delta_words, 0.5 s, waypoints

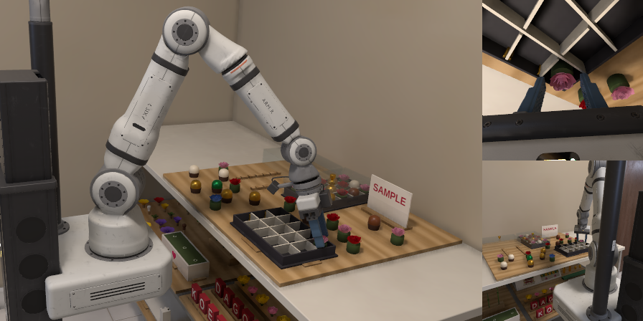R 231 568 1169, 33 94 -10, 29 0 96, 50. Base. Camera 1404, 2 31 95, 100 -6 0

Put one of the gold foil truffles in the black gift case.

R left 16 up 23 away 18 tipleft 1 B500500500
